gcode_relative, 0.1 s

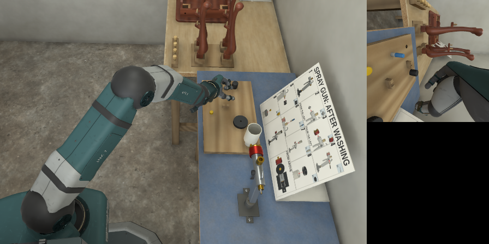R 532 -561 914, -2 -76 -66, 99 -8 7, 21, tips 15 22 124, 15 72 126, 7 44 74. Base. Camera -189 -273 1831, 55 -8 -83, -11 -99 2

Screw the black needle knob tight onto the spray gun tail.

G91 G1 X24.4 Y-6.1 Z-9.9 A-2.9 B1.2 C2.4 S21.2
